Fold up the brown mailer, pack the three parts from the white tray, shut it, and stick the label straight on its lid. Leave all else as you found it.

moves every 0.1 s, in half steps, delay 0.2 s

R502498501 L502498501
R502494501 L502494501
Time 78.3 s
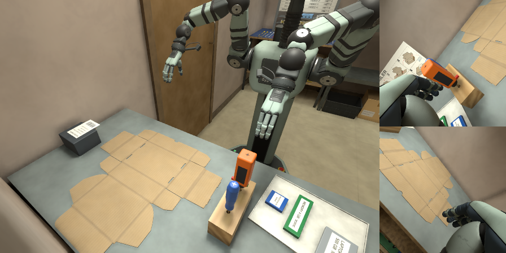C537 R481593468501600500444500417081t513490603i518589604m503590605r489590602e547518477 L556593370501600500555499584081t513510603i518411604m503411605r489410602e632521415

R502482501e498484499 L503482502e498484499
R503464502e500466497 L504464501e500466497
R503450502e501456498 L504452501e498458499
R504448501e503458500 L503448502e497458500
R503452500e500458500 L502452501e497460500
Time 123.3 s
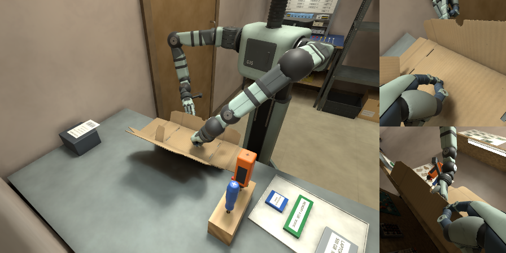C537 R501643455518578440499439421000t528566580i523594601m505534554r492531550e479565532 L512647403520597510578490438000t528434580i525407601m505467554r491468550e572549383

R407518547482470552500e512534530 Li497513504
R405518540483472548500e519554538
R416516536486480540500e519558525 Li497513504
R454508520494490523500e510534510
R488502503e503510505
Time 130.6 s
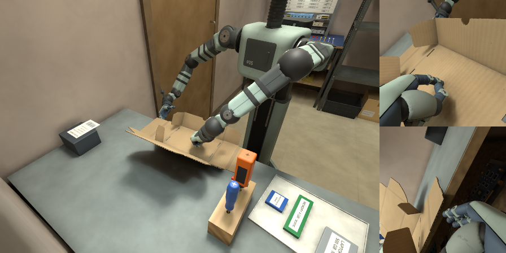C537 R467645469552465422438547437081t513489603i517590604m503589605r490590602e501602553 L511646403521597510578490438000t528434580i525408602m505467554r491468550e572549383

R506462482502502542500
R508468483503502555500i501499500 Li497515503
R511470483503502561500
R513472480504502564500
R513474480502502562500
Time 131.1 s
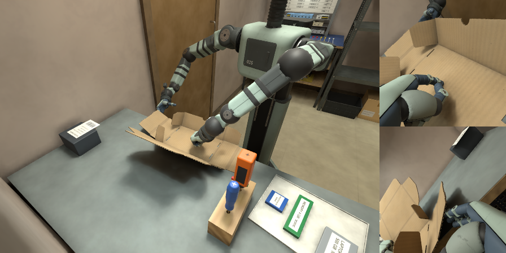C537 R468636464559487420424524440081t513490603i517589604m503589605r490590602e498593557 L511646404521597510578490438000t528434580i524408602m505467554r491468550e572549383

R515472481502500562500 Li497515504
R518472481502502562500i502500500
R520474480502504562500
R528476481500508561500
R540480481496510560500i501500500e509500512 Li497515504
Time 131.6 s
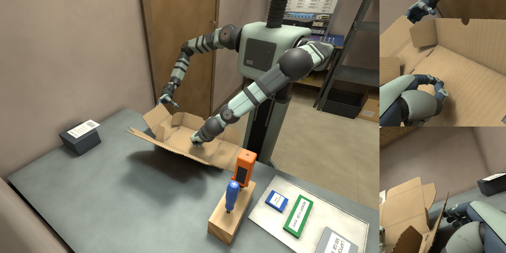C537 R472630459553523419421478442081t513490603i518588604m503589605r490590602e495585560 L511646404521597510578490438000t528434580i524408602m505467554r491468550e572549383

R551484477494516559500i501500500
R556490470495528555500i501498501
R551494464499532547500i500497501
R542498459503526535500i500496501
R530498452507514526500i500495501
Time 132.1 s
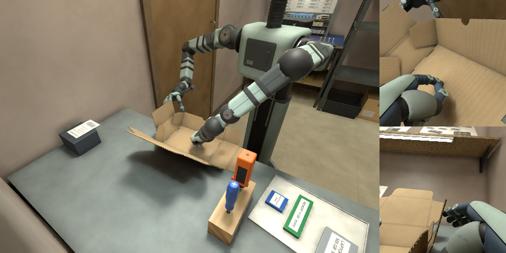C537 R482626453520541411435438457081t513490603i518589604m503589605r490590602e497585562 L511646404521597510578490438000t528434580i524408602m505467554r491468550e572549383

R516496444514498518500i500495502
R507496442521482512500i500494502
R505498445531466509500
R504500452539458508500i500497500
R508504461545460507500t500505502
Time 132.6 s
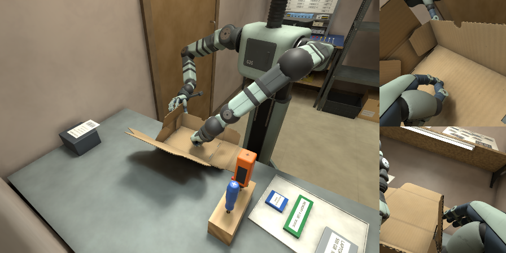C537 R487625441508552415447430452081t513487603i518584606m503589605r490590602e495591556 L511646404521597510578490438000t528434580i524408602m505467554r491468550e572549383

R512508469550468511500i501499500e470472464 Li498514504
R514510473555480520500t500507502i501497501e470478454
R513510480548492523500t501507502
R507506491527498514500t501507502i501496501
hold
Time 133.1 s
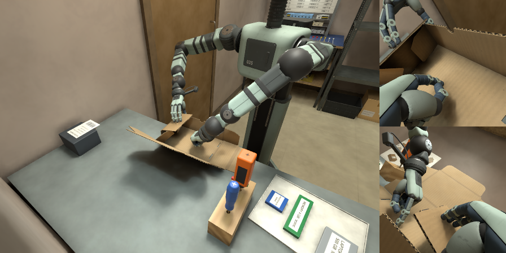C537 R490628433519586453476458412081t512487602i517582606m503589605r490590602e487582547 L511646404521597510578490438000t528434580i524408602m505467554r491468550e572549383

Rt500507502 Li497514504
R502504497
Rt499507502
Li498513503
hold
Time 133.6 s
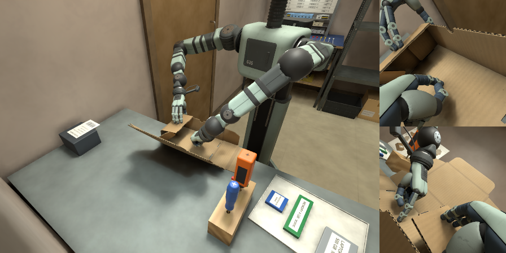C537 R490628433515590460478463410081t514489603i517582606m503589605r490590602e485580544 L511646404521597510578490438000t528434580i524408602m505467554r491468550e572549383

hold
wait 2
Rt498507501
hold
hold
Ri501496501
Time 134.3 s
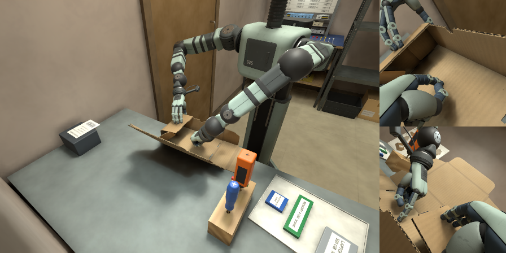C537 R490628433515590460478463410081t513490603i517581606m503589605r490590602e485580544 L511646404521597510578490438000t528434580i524408602m505467554r491468550e572549383

Rt498504500
Rt498502500
Ri501497501
hold
Ri501498500
Ri501499500
Rt499503500
Ri501498500
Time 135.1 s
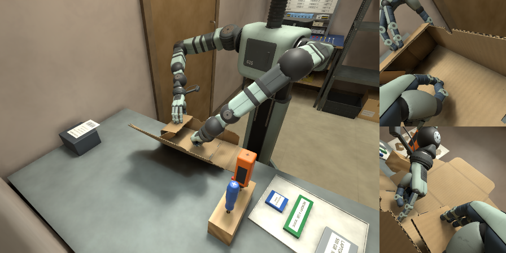C537 R490628432515590459478463410081t513491603i517581606m503589605r490590602e485580544 L511646404521597510578490438000t528434580i524408602m505467554r491468550e572549383

hold
Ri501497501
hold
Ri500496501
Ri500498500 L513518500
L513490500495498491500
Ri501499500 L512456497493492492500
L506410489490472500500i500506501
Ri500497501 L501380486488452506500i501493498
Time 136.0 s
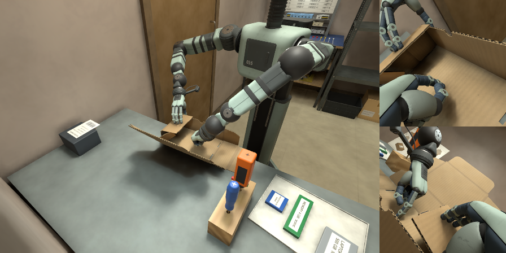C537 R490628432515590460478463410081t513492603i518582606m503590605r490590602e485580544 L513644403523597509579487439000t528434580i522417605m505467554r491468550e572548383

Ri500496501 L499370482488442509500i502491498
L497374478490438510500i501490498
Ri500495501 L488380470490434510500i501494498e546428519
Rt500501500 L471388462490432510500
Rt501501500 L450406451490432510500
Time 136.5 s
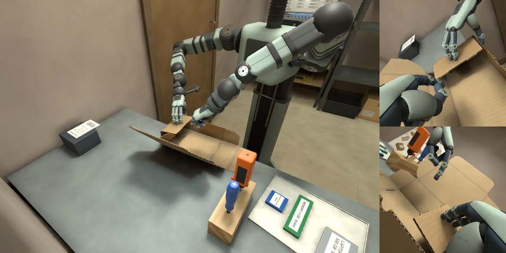C537 R490628432516590460478464410080t512493603i518583606m503590605r490590602e485580544 L511613398512599508598489485000t528434580i524410603m505467554r491468550e586523384

Ri500495501 L430426440490432510500
Ri500494501 L415444433490436510500
L409458429490440510500
Ri499494501 L410468430490442510500
L418476433491446508500
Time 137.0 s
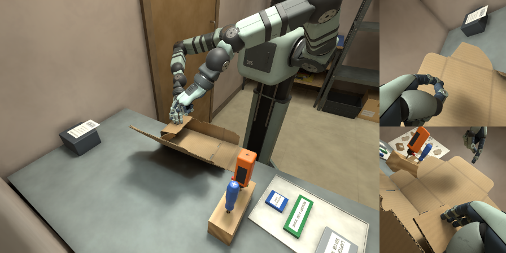C537 R490628432516590460478464410080t513494603i518582606m503590605r490590602e485580544 L493591382499600501589500546000t528434580i524408602m505467554r491468550e583514395

Ri499494501 L435498444492462507500
Rt501500500 L451526452495478503500
L476544466496490502500
Ri499493501 L494550485
L508532506
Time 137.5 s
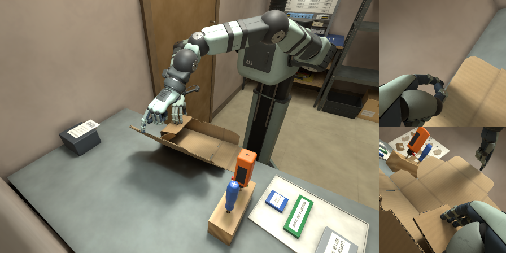C537 R490628432516590460478464410080t513493603i518582606m503590605r490590602e485580544 L474591366495600494566508575000t528434580i524408602m505467554r491468550e561529408

L517510521
L523488533
L530476543
Rt499501500i500494501 L535468553i500501501
L539464561
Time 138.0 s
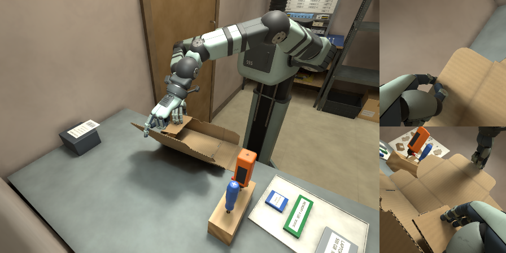C537 R491628432516590460478464410079t514493603i517580606m503590605r490590602e485580544 L476594370494600493566509575000t528434580i524407601m505467554r491468550e561529407

L542464566i500502501e530444521
L545466569e530448523
Ri500496501 L547472570i500502501e530456523
L545478569
L539484561i500501500
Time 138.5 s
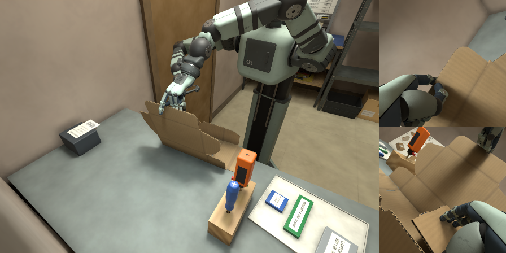C537 R491629432516590460478464409079t514493603i517579606m503590605r490590602e485580544 L487585388494600493566509575000t528434580i524408602m505467554r491468550e570514411

L533490551i500499499
Ri500498500 L531494545i500499499
Ri500499500 L528496539i500499500
Rt499501501 L519496528
Ri500501500
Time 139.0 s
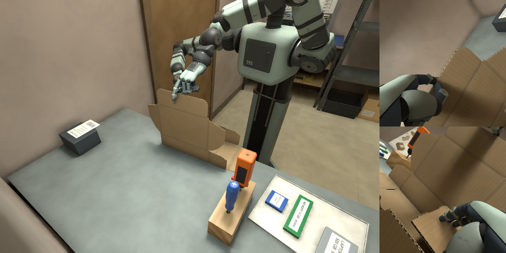C537 R490629432516590460478464409078t514493603i517578607m503590605r490590602e485580544 L496582403494600493566509575000t528434580i524407601m505467554r491468550e576506417

Li500501500
Rt498502500i500501499
hold
Ri500501499
Rt499501500i500501500
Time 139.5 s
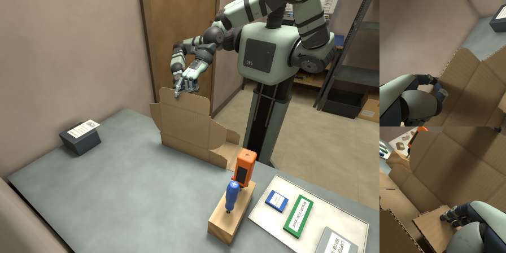C537 R490629432516590460478464409079t513493603i517580606m503590605r490590602e485580544 L497582405495600493566509575000t528434580i524408602m505467554r491468550e577504418

hold
Ri500499501
Rt500501500i500498501
Ri500497500
Ri500497500
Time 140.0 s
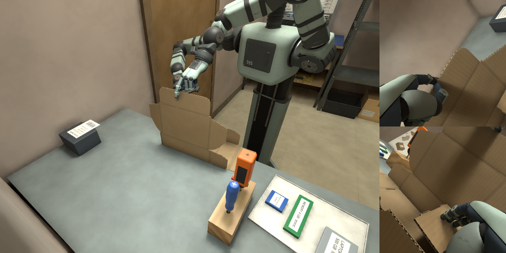C537 R490629432516590460478464409080t512493603i517582606m503590605r490590602e485580544 L497582405495600493566509575000t528434580i524408602m505467554r491468550e577504418

Rt501500500 L503500500i500500501
hold
Li500501500
Ri499497501
hold
Ri499496501
hold
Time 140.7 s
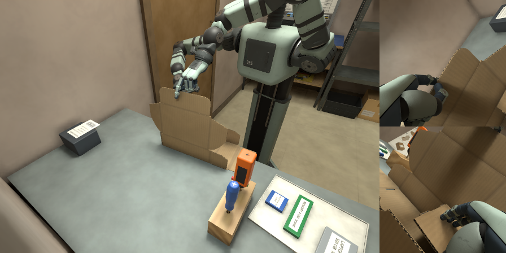C537 R490629432516590460478464409079t513493603i517581606m503590605r490590602e485580544 L497582405495600493566509575000t528434580i524408602m505467554r491468550e577504418

hold
Ri500498500
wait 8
Ri501498500
hold
Ri500498501
Ri500498501
Ri500497501
R503502492509498507500
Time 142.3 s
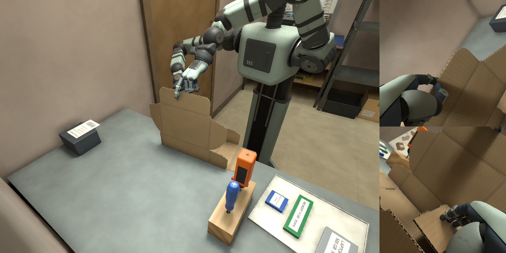C537 R490629432516590460478464409079t513493603i518580606m503590605r490590602e485580544 L497582405495600493566509575000t528434580i524408602m505467554r491468550e577504418

R505506481527498521500t500497501i500498500
R504510475537500531500i500499500 L502492497
R505512481541504535500i500501500 L501480493
R507506495536502526500 L511466499500504500500
R508498509528496507500i500504500e491484453 L533456513501508498500
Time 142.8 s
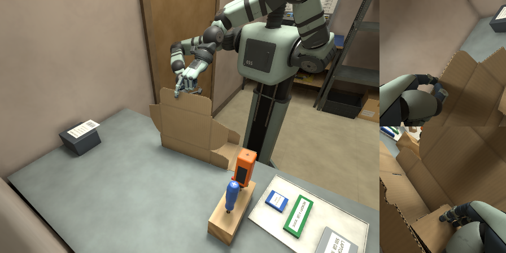C537 R490631429500598479483479404081t513490603i518578607m503590605r490590602e481579534 L497581405495600493566509575000t528434580i524408602m505467554r491468550e577504418

R508496519525494491500t499500500i500509498 L562468528501518496500
R509494525522492484500i500509498r500499501 L590494537499534492500
R504494521517482488500m500497501 L594532533497550488500
R495498513511466493500i500503499r500497502 L575568518497562485500
R485502509504452498500 L546596500498568483500e512536416
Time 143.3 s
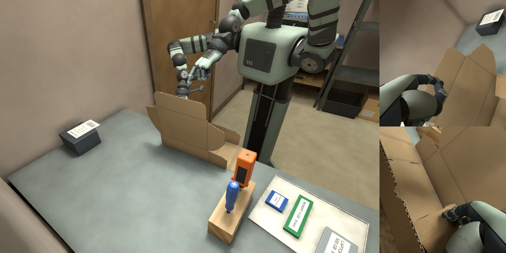C537 R491630433498600500487500401081t513489603i518586605m503591605r489592601e479574522 L509575409497600494576506564000t528434580i524408602m505467554r491468550e590497415

R481504508503448500500r500497501 L522610492500566484500e488558412
R479502507500448500500 L510618487500566484500e476570417
R480502500500450500500r500497500 L508618486498566483500e469576430
R482502494500452500500 L507612488498560486500e463576443
R481500488500454500500r500499500 L504608488497546490500e462574458
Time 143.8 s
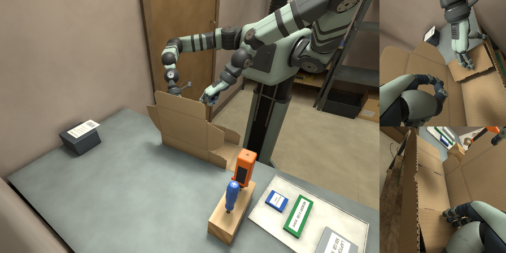C537 R487630436498600504533505406081t512489603i518589604m504590605r490590603e478571523 L521604410508599490600492502000t528434580i524408602m505467554r491468550e593507395

R480500487500454500500 L500602487498532493500
R480498487502456501500r500501500 L497596488500518497500
R483498486502460501500r500501500 L496586489
R485500483499462502500r500501500 L496574492
R486500482499464502500m499499500r500501500 L497558495
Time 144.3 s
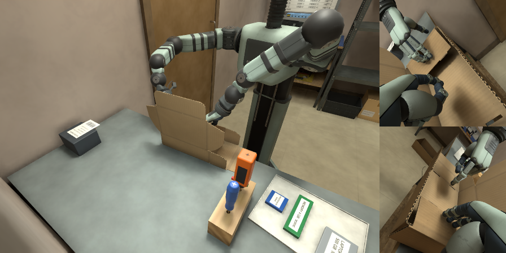C537 R481631432497600504570505428081t512489603i518589604m504589605r490589603e478566510 L521632406512598486594484470000t528434580i524408602m505467554r491468550e583526384

R486498482502464501500 L498542499
R488496486500472503500 L502526501
L503510500
R502500501
R502500504500500500500
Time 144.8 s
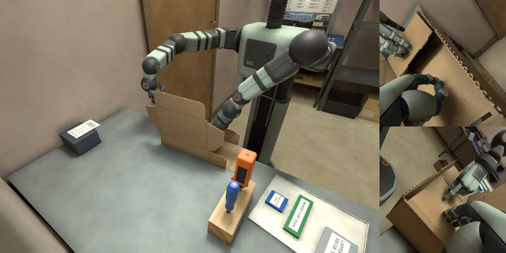C537 R477631428496600502588505452081t512489603i518589604m503590605r490590602e483559490 L520645405512598486594485470000t528434580i524408602m505467554r491468550e577537383

L502500501
R502500501502500501500m500499501
hold
R504500501
hold
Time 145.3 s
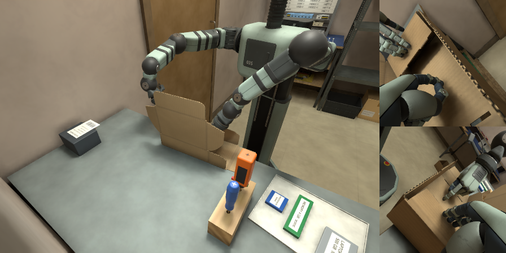C537 R477631428496600502588505452081t512489603i518589604m503590605r490590602e484559489 L520645405511598486594485470000t528434580i524408602m505467554r491468550e577538383

Rm500499500 L502506501
L502518501
L503524500i500500501
L504522498i500498500
Rm501500500 L504518498
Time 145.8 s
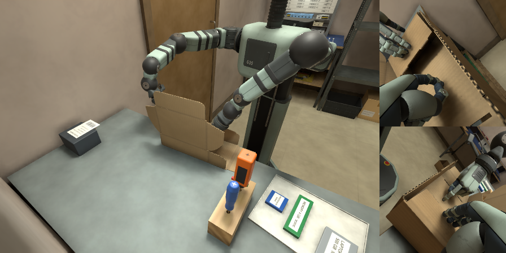C537 R477630428495600502588505452081t512489603i518589604m503589606r490590602e484559489 L520645406509599487595487470000t528434580i524409602m505467554r491468550e577538382

L503516500
hold
hold
Li500498499
hold
Li500497499
